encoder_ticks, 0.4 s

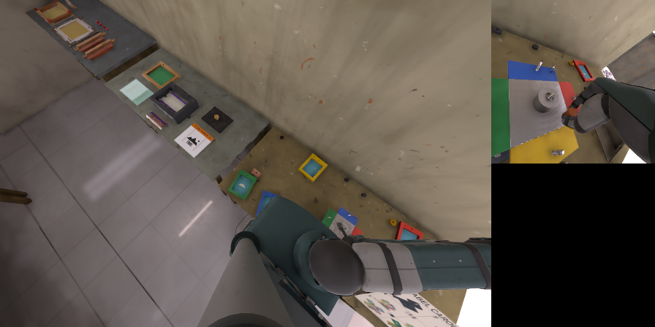R joints 47 79 127 -63 0, 300 -234 935, 0 0 -100, 68 -73 0, 4, tips 15 33 124, 16 59 125, 7 45 63. Torso joints 966. Base. Camera -18 210 1892, 27 24 -93, 66 -75 0
2581,2943,3490,1336,2049,4,15,33,124,16,59,125,7,45,63,966,0,0,2048

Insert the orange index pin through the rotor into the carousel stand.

2579,2959,3476,1335,2051,0,16,45,120,18,48,121,7,45,62,966,0,0,2048
